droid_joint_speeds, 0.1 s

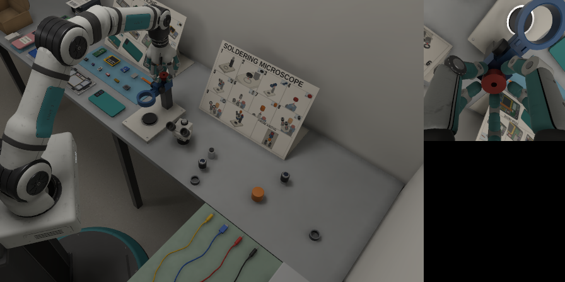R joints -45 39 78 0 63 -69, 504 454 949, 0 0 -100, -40 91 0, 42, tips 0 -29 147, 28 -9 146, 17 23 146, -17 24 146, -27 -9 147. Torso joints 637. Base. Camera 386 -641 1930, 17 59 -79, 97 -26 2

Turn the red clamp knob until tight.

[-0.02, 0.00, 0.01, -0.09, -0.01, -1.91, 0.74, 0.000, 0.000, 0.000, 0.000, 0.000, 0.000, 0.000, 0.000, 0.000, 0.000, 0.000, 0.000, 0.000, 0.000, 0.000, 0.000, 0.000, 0.000, 0.00]
